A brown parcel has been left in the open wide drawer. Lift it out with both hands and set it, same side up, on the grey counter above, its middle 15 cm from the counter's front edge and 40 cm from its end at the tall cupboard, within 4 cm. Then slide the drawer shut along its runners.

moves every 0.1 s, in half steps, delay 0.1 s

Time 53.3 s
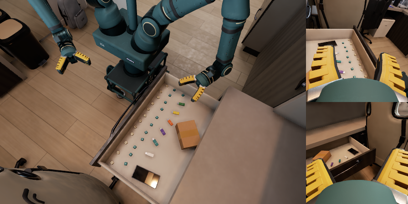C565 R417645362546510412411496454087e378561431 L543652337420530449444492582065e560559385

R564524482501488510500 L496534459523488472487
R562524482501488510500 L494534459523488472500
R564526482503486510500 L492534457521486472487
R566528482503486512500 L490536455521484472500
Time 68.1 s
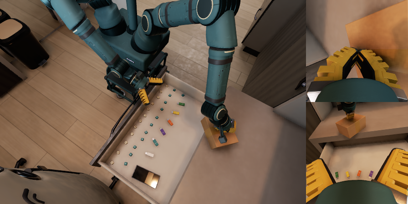C565 R508655337582531452449499414087e421577391 L591668299562576484426564520000e547567361

L504512484
L509512467
L515510453
L517510445
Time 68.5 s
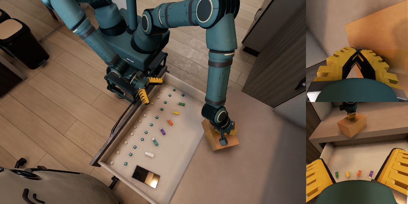C565 R508655337582531452449499414087e421577391 L591668296563576484426565520000e548569359

L518512437
L521512434502502500500
L520512438
L520512438
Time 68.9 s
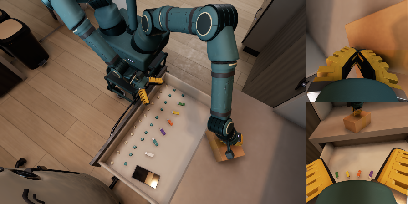C565 R508655337582531452449499414087e421577391 L595668283562577484426564520000e549576354

L518512437
L518514439
L517514451
L513514465
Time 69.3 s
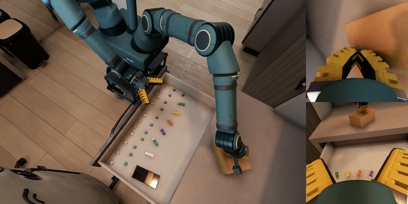C565 R508655337582531452449499414087e421577391 L599668270562577484426564520000e550587348

L508514481
hold
hold
hold
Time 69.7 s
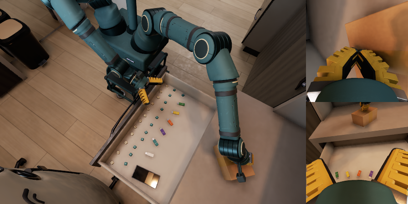C565 R508655337582531452449499414087e421577391 L601668266562577484426564520000e551592345

R482500502502502500500 L491496505
R459500506504506502500e469488513 L479480514
R430498513504510502500 L457468530
R410496519506514505500 L437462546500502500500
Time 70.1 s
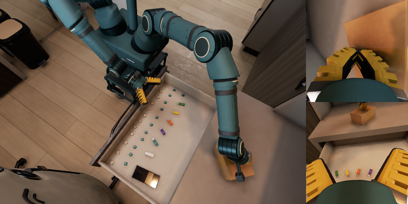C565 R504655337581532451448500415087e418576392 L599667267562577484426564521000e550588347

R399496522508516505500 L422474557502508502500
R395496524508518505500 L414488562502510502500
R395498524509520507500 L411498564502510502500
R393498524509522507500 L411504564502510502500
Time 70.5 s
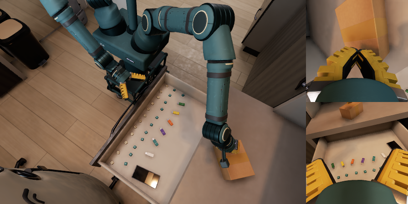C565 R483654342574537443438502421087e407569400 L583661278561577481427564524000e545573354

R395496526509522507500 L411508564502512502500
R395496528511524507500 L412510562504514502500
R395494528511526507500 L411512564504514504500
R399494530511524507500 L414512562502512504500
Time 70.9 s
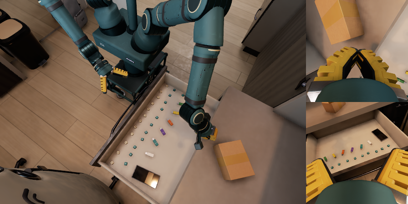C565 R460654347561545435426504433087e399560412 L564662292558578477429562532000e539562361

R397496530511524507500e467472565 L412516562502514502500
R394496532511524507500e469474567 L410516561502516502500
R396494532511524509500e477474566 L412516560504516504500
R398492534509524509500 L414516560504514504500
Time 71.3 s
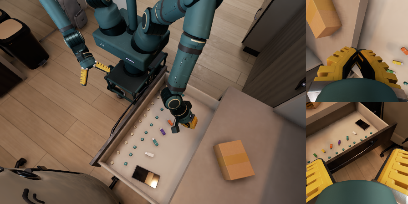C565 R437653354546553429415505448087e392554426 L544665305553580471431561540000e535557365

R398494536509524507500 L412518560502514502500
R398494536509522507500 L410520559502516502500e485502492
R398494538509520507500 L410520559504516504500
R402492539510520505500 L414520558504514504500
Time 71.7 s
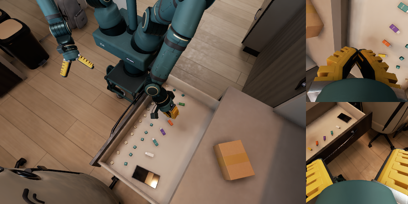C565 R415651362530561426407503464087e388550441 L525669318548581467435558549000e531556364

R404492537508518505500 L412520558502516502500
R410494535508514505500 L412522560502516502500
R431494529506510505500 L410524559502514504500
R454496520504508502500 L412526556502512504500
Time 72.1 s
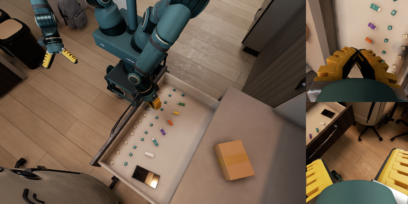C565 R395649370518566427403501476087e386548454 L506673331542583463440556557000e524558359

R477498510 L414530556502512502500e443540450
L414534556502514502500e433550447
L416540554502512502500e423556448
R500500498 L418546552502510502500
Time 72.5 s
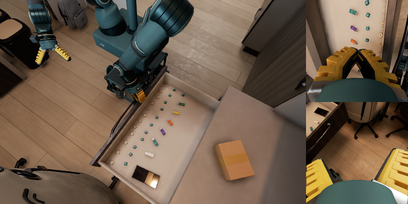C565 R388649373515567428402500480087e385547457 L487679343537584460445555563000e512567349

L423556551502510502500
L431566545502508502500
L444582535
L459594526e429608469
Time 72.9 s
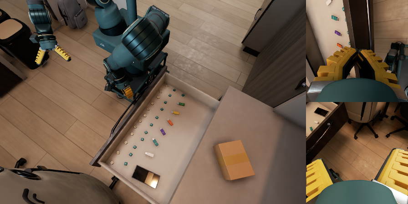C565 R388649373515567428402500480087e385547457 L471691354533585458449553567000e492582339

L476598516
L489596509
L500580500
L506556497
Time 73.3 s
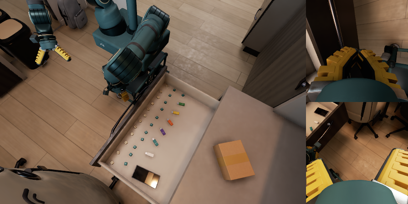C565 R388649372515567428402500480087e385547457 L465712357533585458449553568000e478605334

L506530497
L502508498
hold
hold
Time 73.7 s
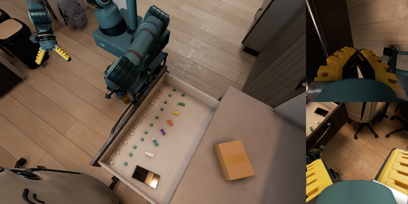C565 R388649373515567428402500480087e385547457 L465720357533585458449553568000e477612333

L513498491
L526498482
L534500477
L539500474e543492488
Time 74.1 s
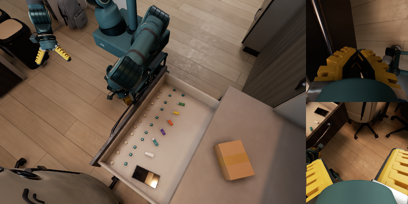C565 R388649372515567428402500480087e385547457 L469719355532585458449553568000e480611332

L549500469
L562502460
L575502451
L584502446
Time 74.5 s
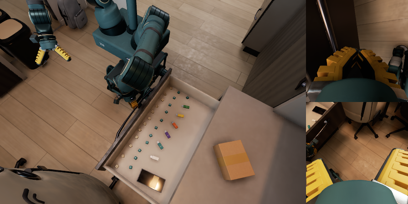C565 R388649373515567428402500480087e385547457 L480719348532585458449553568000e489608330

L590502441500500500500
L590502441
L592500439
L592500439
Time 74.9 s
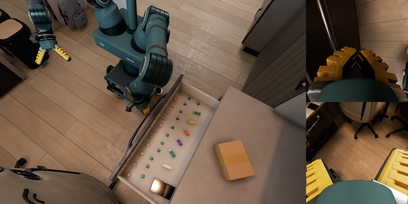C565 R388649373515567428402500480087e385547457 L498719336532585458450553568000e505602330

L595502437
L592502439
L592500439
L592500439
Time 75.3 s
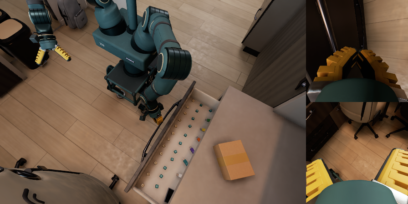C565 R388649373515567428402500480087e385547457 L517719323532585458449553568000e519597332

L592500439
L594500439
L592500439
L590500441
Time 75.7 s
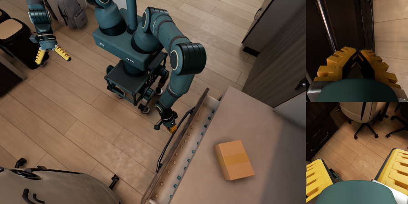C565 R388649373515567428402500480087e385547457 L537719311532585458449553568000e530594335

L582500446
L571500453
L552500465
L532500479
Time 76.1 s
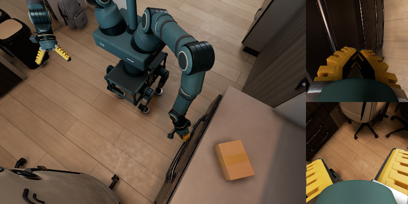C565 R388649373515567428402500480087e385547457 L553719300532585458449553568000e537595337

L517500490
hold
hold
hold
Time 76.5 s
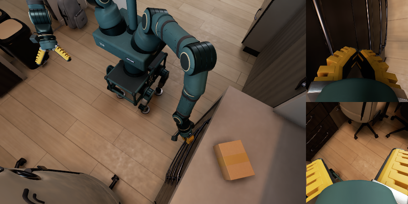C565 R388649372515567428402500480087e385547457 L556719298532585458449553568000e539596338

hold
hold
L498502500
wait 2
L498500500
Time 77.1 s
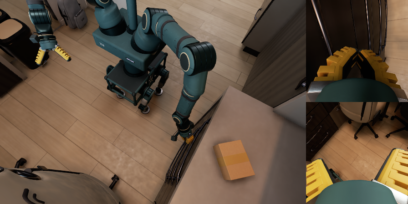C565 R388649372515567428402500480087e385547457 L556720298532585458449553568000e539596338

hold
L500500500
L504500496
L509500495
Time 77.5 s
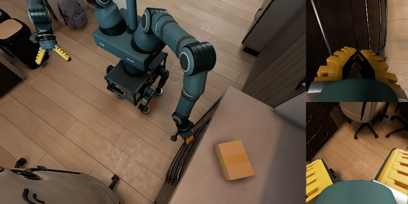C565 R388649372515567428402500480087e385547457 L556720298532585458449553568000e539596338

L511500495
L511500493
L511500493
L509500493
